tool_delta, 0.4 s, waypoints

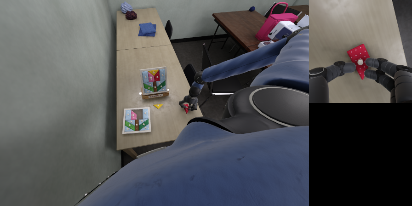R 290 910 514, 0 100 0, 96 0 -27, 20, tips 0 -22 158, 15 20 160, -15 20 160. Base. Head -30 58. Camera 929, 0 85 53, 100 0 0

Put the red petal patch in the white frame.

R500499509500500500500t500500500i500499500m500500500 B500500500
